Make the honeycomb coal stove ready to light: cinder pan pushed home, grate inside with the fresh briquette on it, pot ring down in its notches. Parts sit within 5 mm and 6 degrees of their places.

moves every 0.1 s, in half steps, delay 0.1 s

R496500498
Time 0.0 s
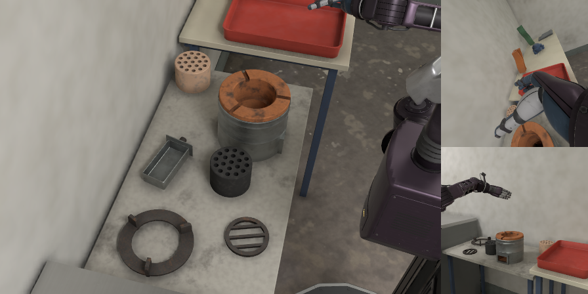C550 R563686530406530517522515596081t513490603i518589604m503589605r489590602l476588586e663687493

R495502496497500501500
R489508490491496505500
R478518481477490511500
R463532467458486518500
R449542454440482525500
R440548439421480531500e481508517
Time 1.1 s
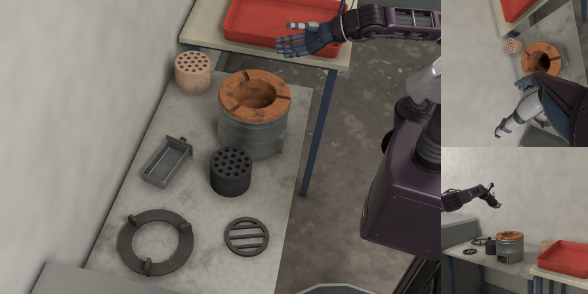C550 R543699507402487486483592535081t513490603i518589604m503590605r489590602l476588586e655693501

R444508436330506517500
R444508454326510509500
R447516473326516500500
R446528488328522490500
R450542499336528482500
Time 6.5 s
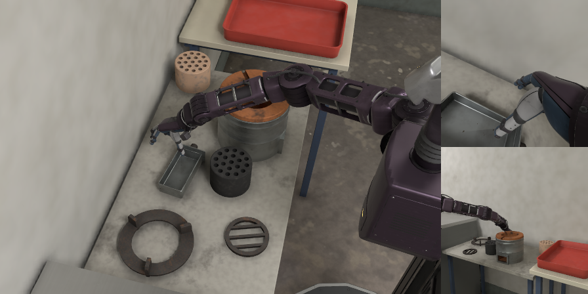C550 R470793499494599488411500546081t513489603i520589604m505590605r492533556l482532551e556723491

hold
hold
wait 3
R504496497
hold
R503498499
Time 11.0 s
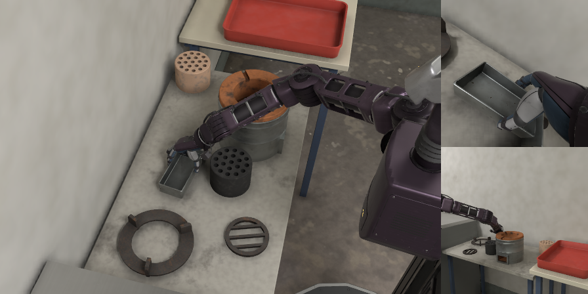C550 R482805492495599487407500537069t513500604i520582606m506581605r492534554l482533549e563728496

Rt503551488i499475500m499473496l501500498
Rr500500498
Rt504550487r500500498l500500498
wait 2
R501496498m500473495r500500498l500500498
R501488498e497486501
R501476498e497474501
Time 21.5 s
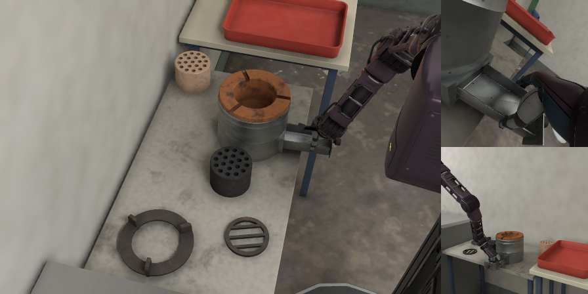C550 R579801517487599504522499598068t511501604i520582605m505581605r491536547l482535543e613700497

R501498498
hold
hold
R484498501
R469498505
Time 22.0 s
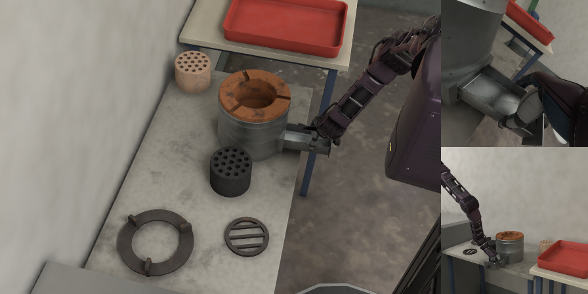C550 R579801517486599505522498598068t512501604i520582605m505581605r491536547l482535543e613701497

R462498506
R469498505
R481498502
hold
hold
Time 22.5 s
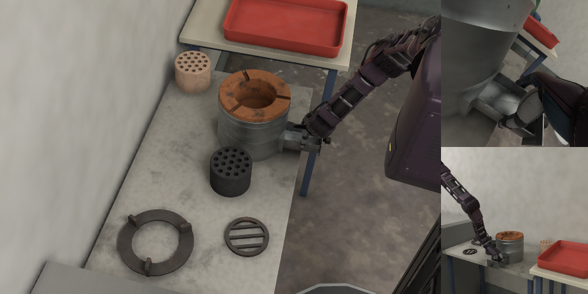C550 R572801519486599505522498598068t512501604i520582605m505581605r491536547l482535543e609703496

hold
R499500497t502526498i499488501m500485499
Rt501500500i500500501m500499500
R501498498t500498500i500502500m500502500
Rt499496499i500503500m500504500
Rt499490498i500505499m500508500r500500501l500500501
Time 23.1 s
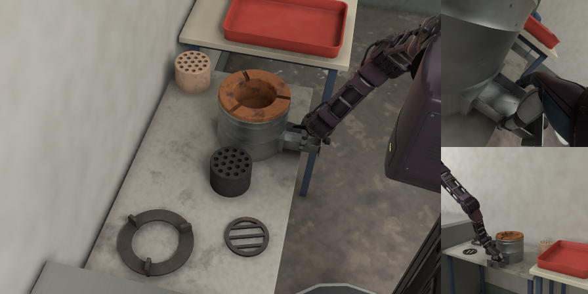C550 R572802519486599505522498598073t513498604i520584605m505583605r491536547l482535543e609703495

Rt500488498r500497503l501499504
Rt500492499m500504500r500498505l500499503
Rt500498500l501499505
Rt500502501
Rr500500502l501499503
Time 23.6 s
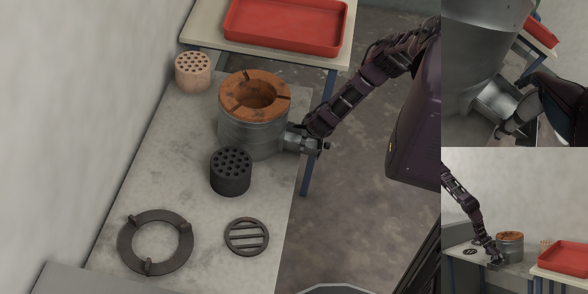C550 R572801519486599505522498598081t512488603i520589604m505590605r491534552l482533547e609703495

R499486497l500499502
R499464497r500500502l500500501
R500440500499500502500l500500501
R501422498500500504500r500500502
R508410493501500512500
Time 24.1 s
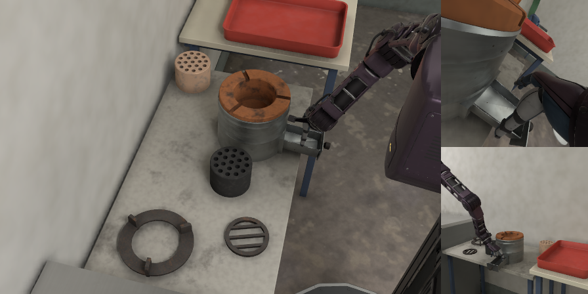C550 R572795518486599505522498598081t513489603i520589604m505590605r491534554l482533549e612698499

R520404485502500519500
R541424473504500524500
R559468459505500527500
R568502450503500526500e566504482
R566516449502500523500e586526459
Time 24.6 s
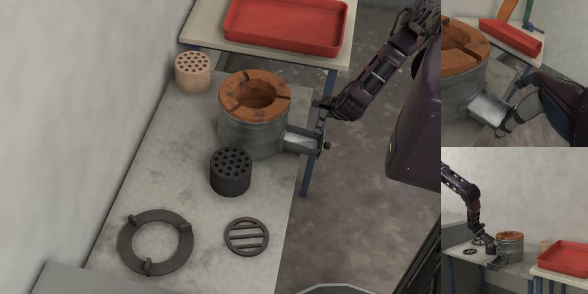C550 R580777512468594508522499598081t513489603i520589604m505590605r491533555l482533550e625685506

R561520456504500520500e597534440
R558524461505500518500e598538424
R548550468505500518500e589554400
R539580474505500518500e570576374
R524598482505500513500e537588360
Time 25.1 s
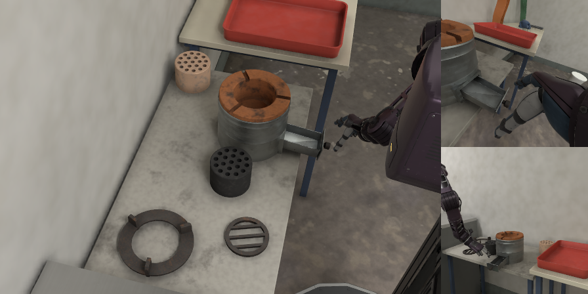C550 R594785503452587510522500598081t513489603i520589604m505590605r491533555l482533550e647694490

R512598488504500511500e504588360
R502580492e483574381
R499558493e475556407
R495532496e482532445
Re488514474
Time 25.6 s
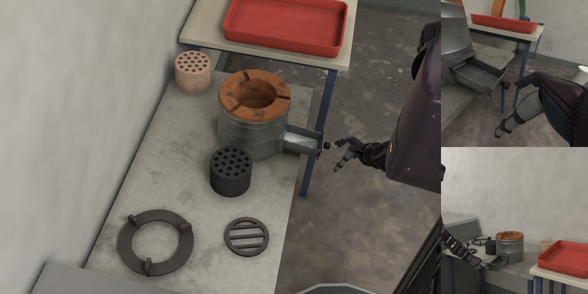C550 R596804501447584512521499598081t513489603i520589604m505590605r491533555l482533550e649713459

R496502498
hold
hold
R496500498
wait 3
R498500499
hold
R496500498
hold
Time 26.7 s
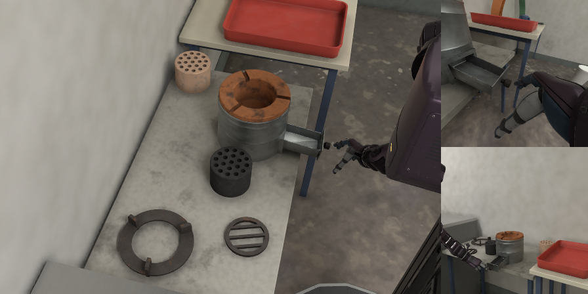C550 R596805501447584512522499598081t513489603i520589604m505590605r491533555l482533550e648714456

R498500499
hold
R494506499
R484514501497500501500e482514491
R470512503e474518485
R456500508e474518485
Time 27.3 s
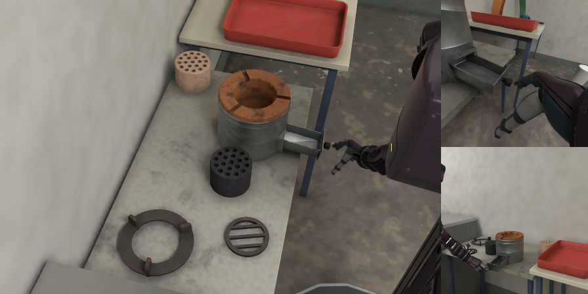C550 R595806501447584512521500598081t513489603i520589604m505590605r491533555l482533550e646716455

R444488511e473516483
R430484513i505498501e468518487
R429486515i505498501
R434484513i504498501
R439482513
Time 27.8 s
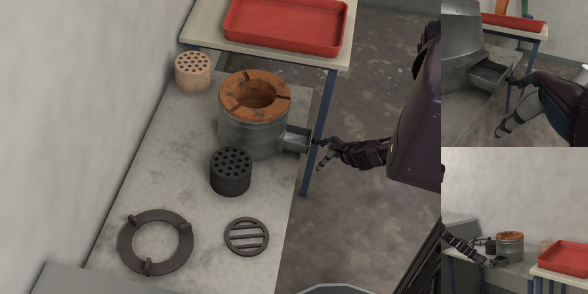C550 R584805503447584512522501597081t513489603i518590604m505590605r491533555l482533550e639720452

R444484511
R449488509i500501500
R462494506
R471498504
R479500503
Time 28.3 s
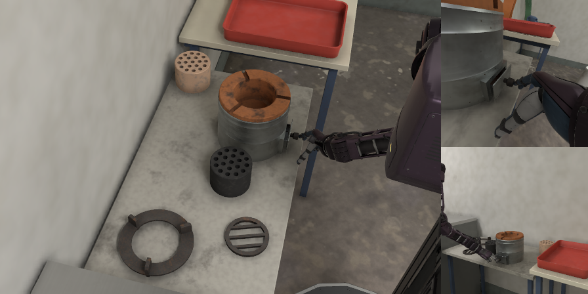C550 R569802507447584511522501598081t513489603i521588605m505590605r491533555l482533550e632722455

R486500502i500501500
hold
R506496496i500501500
R523492493
R537488491
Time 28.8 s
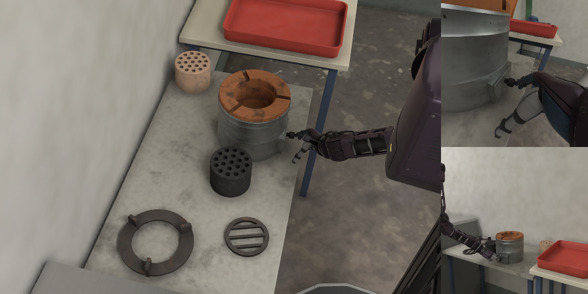C550 R566802507446584511522501598081t513489603i520589604m505590605r491533555l482533550e630722456

R540488490e540486499
R530490492
hold
R503498499
hold
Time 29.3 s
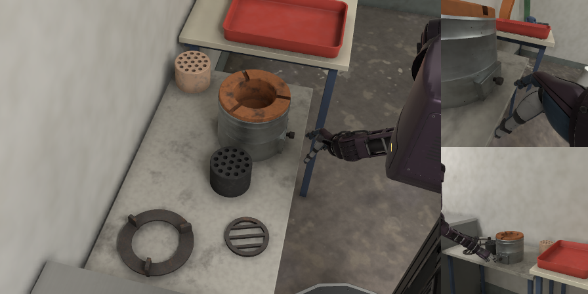C550 R574799505446584511522501598081t513489603i520588605m505590605r491533555l482533550e638720455

hold
R501476498t500505501i500495501m500495500
R503452499i500495501
R503424499i500496500
R504406497t500505500i500500499m500495500e555462528
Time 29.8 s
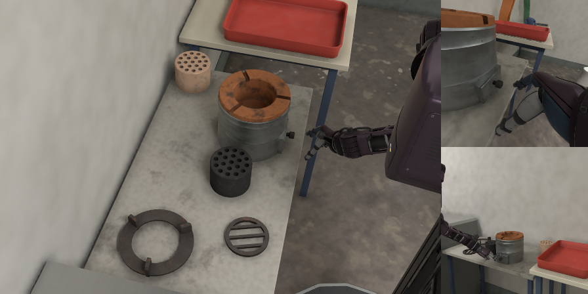C550 R574796505447584511522501598081t513492604i520585606m505588605r491533555l482533550e642718456

R504396495i500502498m500495500e555456533
R504394497i501503498e551456533
R504392497t500501500i501503498e545456530
R504394497i501503498e538456531
R502404496t500504501i500507498m500499500e531460528
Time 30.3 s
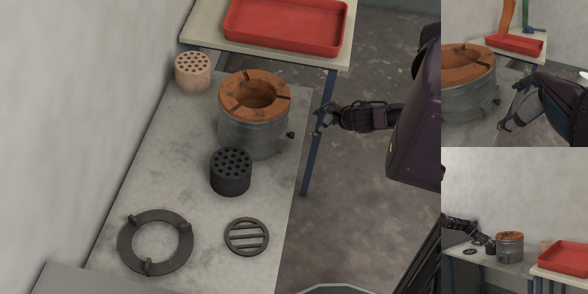C550 R576769505447584511522501598069t513498604i520579607m505581605r491533555l482533550e655707463

R501420498t500511501i500503499m500495500r500501498l500500499e522468524
R498454499t500499500i500503498m501500500r500501500l501500500e511482514
R498482499t500497500i500502499
Ri500503498r500500501l500500501
Ri500503498m500501500
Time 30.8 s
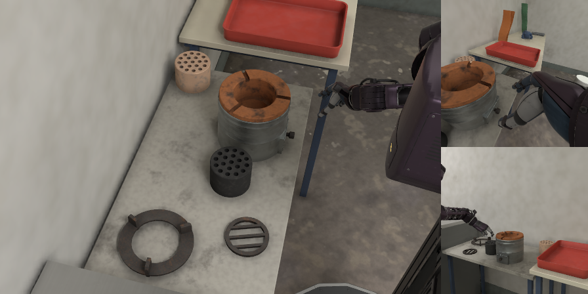C550 R577753505447584511522501598066t513501605i520579607m505579605r491534555l482533550e660701467

Ri500503498
Ri501504498 B502497501
R496500498t500511501i500502500m500494500r500500499l501500499 B509487504
Rt501527499i500494501m500486499r500500497l501500498 B518475509
Rt502541494i499485501m499480497 B526464512
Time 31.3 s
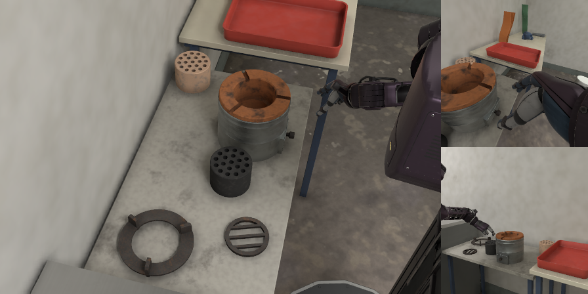C550 R575752507446584511521500598063t513503605i520580607m506577605r491534555l482533550e659701470

R495506511t500490499i500502498m500506500r500500501l500500501 B530457514
Ri501507497r500500502 B531456515
B528460514
B522469511
B514481507
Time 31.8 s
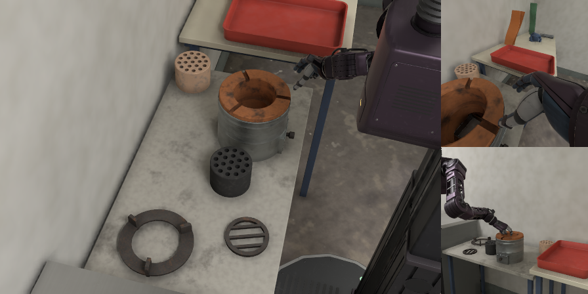C550 R563754532446584508516501599064t513502605i520579605m505579605r491534555l482533550e648701498

hold
hold
hold
hold
hold
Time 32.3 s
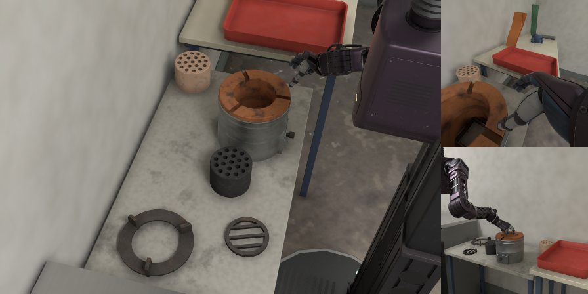C550 R560753535446584508515500599069t513498605i520580605m505580605r491534555l482533550e645701504

hold
hold
hold
hold
hold
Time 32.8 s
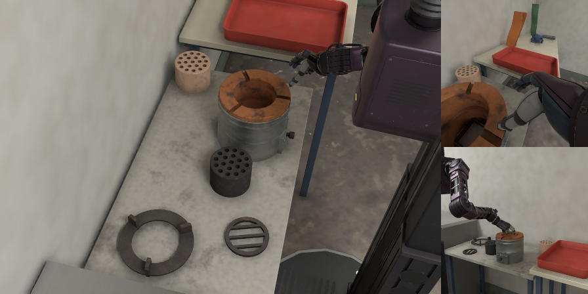C550 R560753536446584508515501599069t513498605i520580605m505580605r491534555l482533550e645701504

hold
R498482499501492498500
R497466496500482496500
R498456490500470496500
R497456483500464496500
R496464476501460494500e512430554
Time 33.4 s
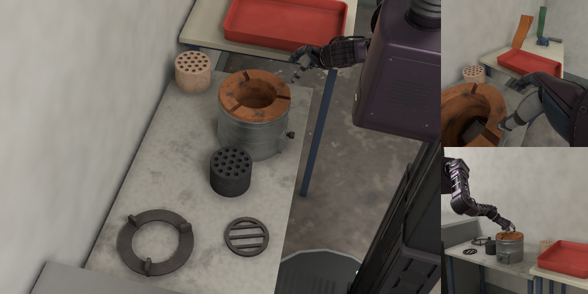C550 R560748535447585502504500600069t513498605i520580605m505580605r491534555l482533550e648695509

R494474471501460494500e507434552
R495484469501460494500
R494490466501460494500
R496496463503460495500
R495502458503460495500
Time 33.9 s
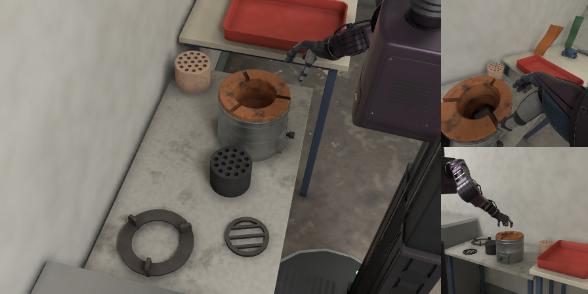C550 R559742528454588485469500595069t513498605i520580605m505580605r491534555l482533550e649680521

R495508458503460495500e486470531
R494512455503458495500e478474534
R494514455504460495500e477482529
R495518454504460495500
R494520453504460495500
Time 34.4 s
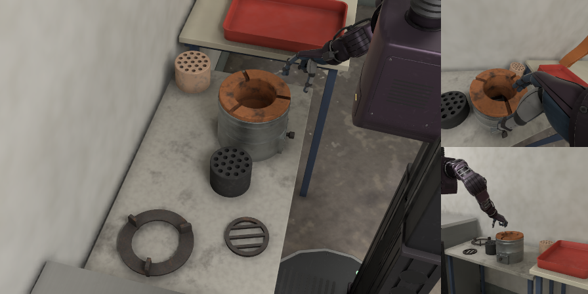C550 R559744517466590473438500578069t513498605i520580605m505580605r491534555l482533550e645673528

R494522451504458495500
R493524450506460496500
R493524450506460496500
R491524449506460496500
R491524449504460495500
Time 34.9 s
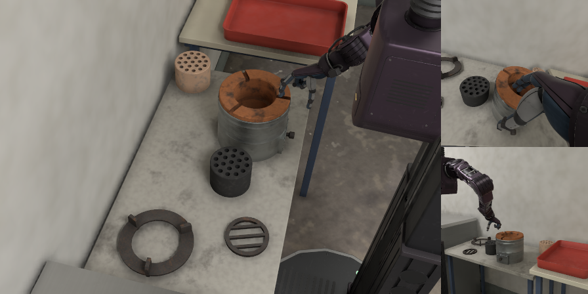C550 R558750504480592468415499552069t513498605i520580605m505580605r491534555l482533550e638675533

R490526451504460497500
R488524450505460498500
R488524450507460499500
R485524451507460499500
R485524451504460500500
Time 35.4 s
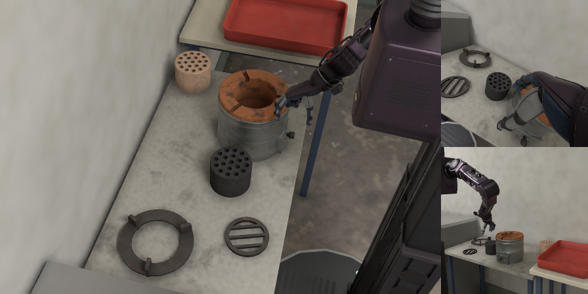C550 R556756492493595468402499519069t513498605i520580605m505580605r491534555l482533550e628681536

R484524455504462500500
R489514471503476499500
hold
R500500496500498500500
hold
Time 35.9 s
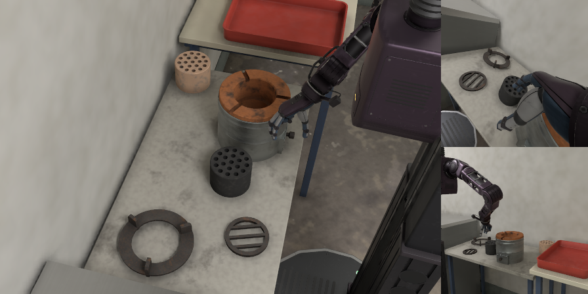C550 R553761484501596471400499494069t513498605i520580605m505580605r491534555l482533550e620686536

hold
R491510481503484499500
R485520462504468500500
R478524452506460501500
R478524452505460503500
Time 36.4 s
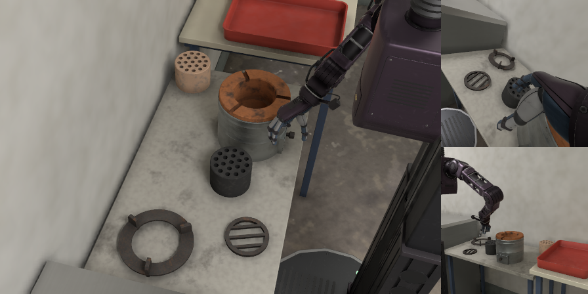C550 R553762481503596472401499487069t513498605i520580605m505580605r491534555l482533550e616689536

R478524452505460503500
R480524453505460503500
R477524454505460503500
R476524453505460503500
R473524454505460504500
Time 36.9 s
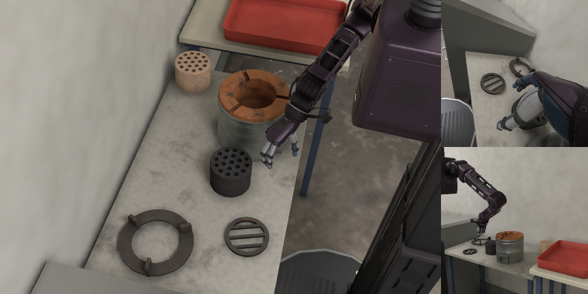C550 R548769470510597479412499453069t513498605i520580605m505580605r491534555l482533550e601696534

R473524454505460504500e415510484
R473524454505460504500
R473524454505460504500
R473526454505460504500
R473526454505460504500
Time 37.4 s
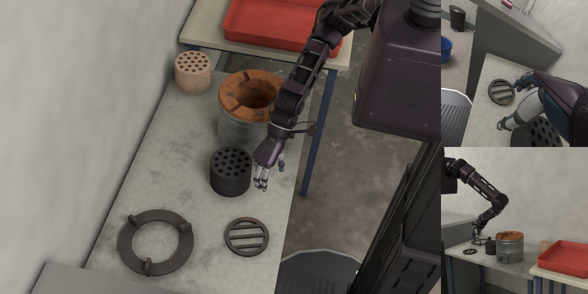C550 R541775459512598487434498425069t513498605i520580605m505580605r491534555l482533550e580699530

R473526454502460505500
R473528454502460505500
R474530457502460505500
R475530459502460505500e394472424
R473532463504464506500e426488427
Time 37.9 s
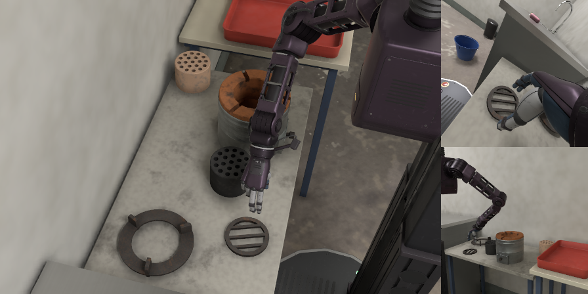C550 R534783447510599494467498405069t513498605i520580605m505580605r491534555l482533550e554697518

R476532467504468506500e478520443
R480536466502468505500e512546451
R481544465499464506500e524558440
R484548468497466505500e519554432
R489548477498474504500
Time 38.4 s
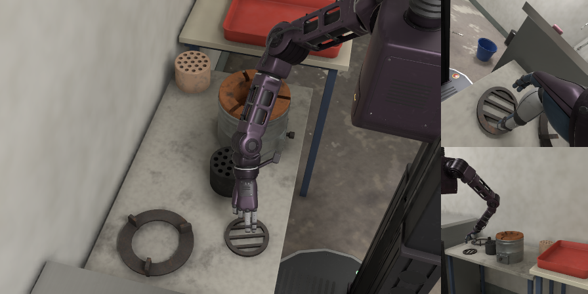C550 R527793438506600499498499400069t513498605i520580605m505580605r491534555l482533550e548703501

R493538486500484504500
R499522493
hold
hold
hold
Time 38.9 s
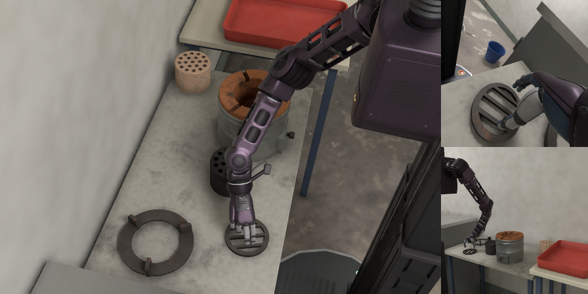C550 R526800435504600498511498401069t513498605i520580605m505580605r491534555l482533550e550709491

hold
hold
hold
R503500499
hold
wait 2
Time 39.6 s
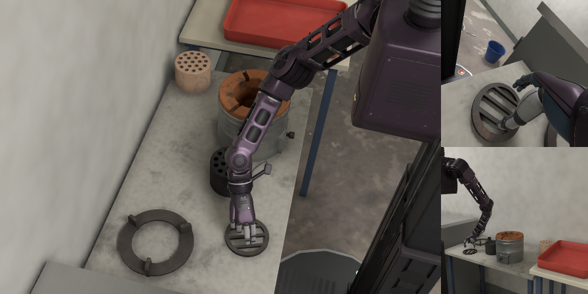C550 R526800435504600499511498401069t513498605i520580605m505580605r491534555l482533550e550709491

R503512499501500498500
R504524500
R503530499
R503530499
R501528498
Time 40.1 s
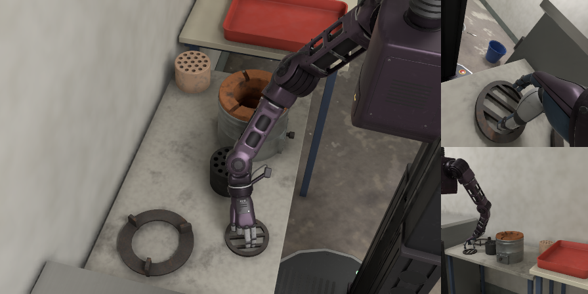C550 R526804436505600499511498401069t513498605i520580605m505580605r491534555l482533550e552712487

R499524497
R501514498
hold
hold
hold
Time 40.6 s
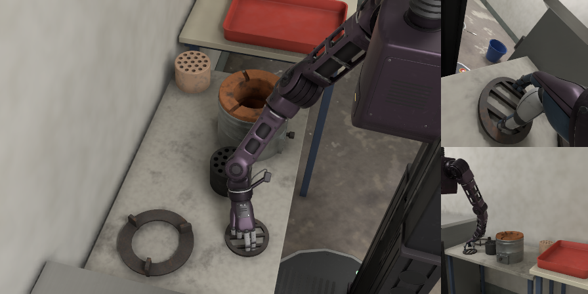C550 R527809435505600499511498401069t513498605i520580605m505580605r491534555l482533550e554714480

Rt500504500i500494500m500495500
hold
Ri500494500m500495500
Rt500508501l500500499
Rt501528499i499486501m500488499r500500498l500500498
R500500500t503545492i498478499m499479496
Rt503549488i498474498m499476495r500500498l501500498
Ri498474497r500500498l501501498
Ri498473497m500476495r500500498
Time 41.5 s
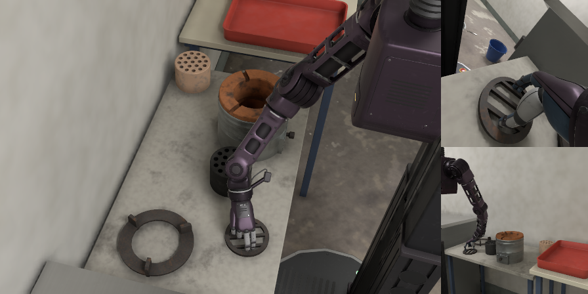C550 R527809436505600499511498401062t513502605i520577605m505577605r492534553l482533548e554714480

Rr500500498l501500498
R499486497r500500498l500500498
R498460499500502500500
R497428501r500500498l500500498
R500396504498504499500e452430601
R502380510498506499500r500501498l500501498e444410595
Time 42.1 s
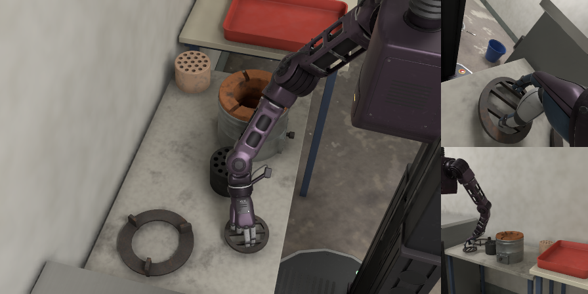C550 R526802436504600499510499400061t512503605i520577605m506577605r492534550l482533545e552710490

R503376517499508497500e447400585
R505380527501508498500e458400575
R504382537500508500500e472400573
R505392555498508499500t505548488r500501499l500501499e496408578
R505406573499510497500e523422584
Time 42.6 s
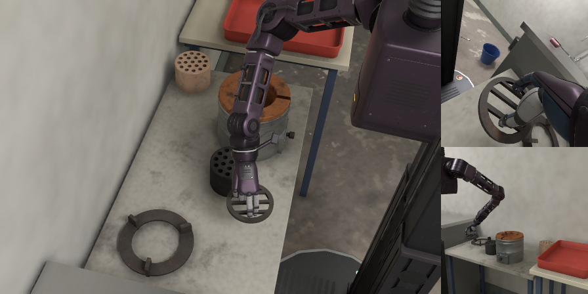C550 R527772441504600499503498400061t512503605i520577605m506577605r492535548l482534543e540686512

R508428592501510498500e546440586
R507452607500510500500e566458584
R507470616500508500500e582474579
R507478616500508500500e587482568
R507480616500508500500e588486557
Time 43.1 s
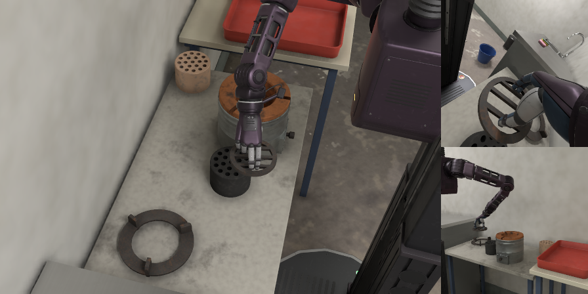C550 R529756466504600497495498400061t513503605i520577605m506577605r492536547l482535543e553672533

R508480619502510501500e585482549
R508480619503510499500e579480539
R507480616503508499500e568480530
R506482618500508500500e564484524
R506484618500510500500e551486518
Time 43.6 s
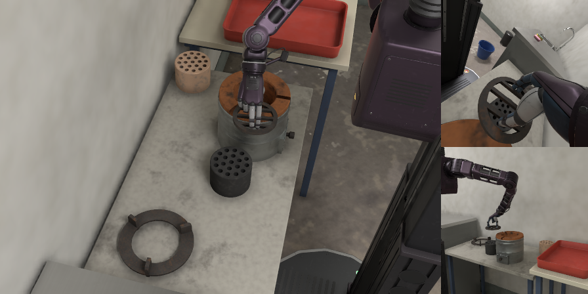C550 R531752493504600497488498401061t513503605i520577605m506577605r492536547l482535543e574667545

R508494614500510500500
R507506612502510501500
R506522591503508499500
R505534555
R501532522502502501500
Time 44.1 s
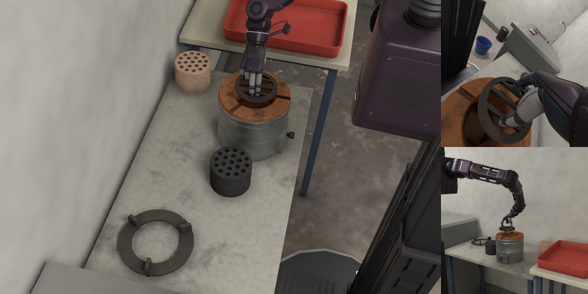C550 R533752525504600497479498402061t513503605i520576605m506577605r492536547l482535543e583667547

R500518504
hold
hold
hold
hold
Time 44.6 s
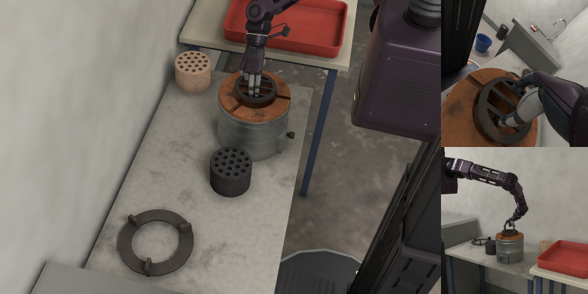C550 R533757528503600497478498402061t513503605i520577605m506577605r492536547l482535543e582670546

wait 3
R501504494501500498500
R501514494501498498500
R501522494501498498500
R500526496
R501534498e481520489
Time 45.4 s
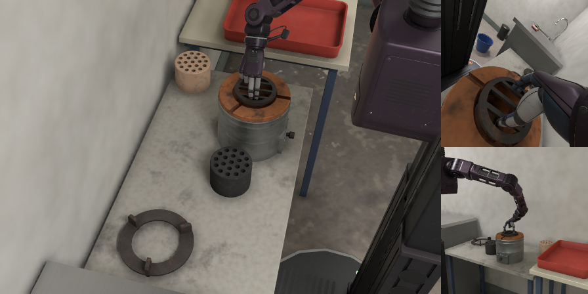C550 R533760527504600498479499402061t513503605i520577605m506577605r492536547l482535543e580672545

R501542498
R501550498
R502556496
R501550498
R501540498
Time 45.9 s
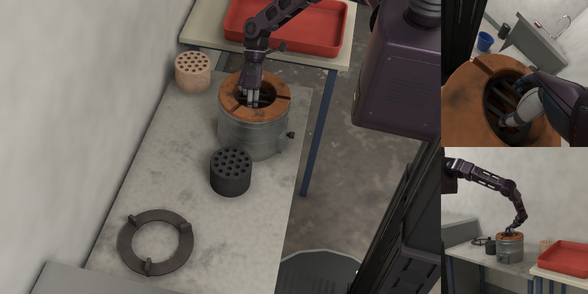C550 R533773527505600497479498402061t513503605i520577605m506577605r492536547l482535543e575680541

R499526497
R500518496
hold
hold
R503498499
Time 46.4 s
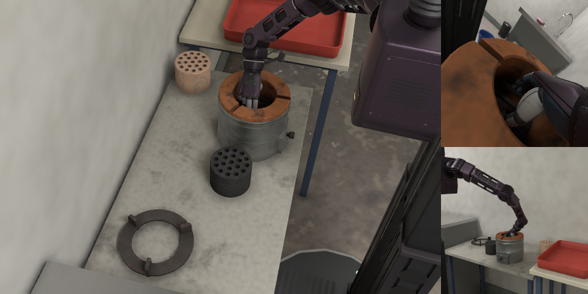C550 R533780527505600497479498402061t513503605i520576605m506577605r492536547l482535543e573687536

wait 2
R501500498t501526498i499486500m499487499
Rt501500500i500499500m500499500
R501488498t500498500i500502500m500502500
R501470498
R501446498
R501428498t500501500i500502500m500502500r500500501l500499502
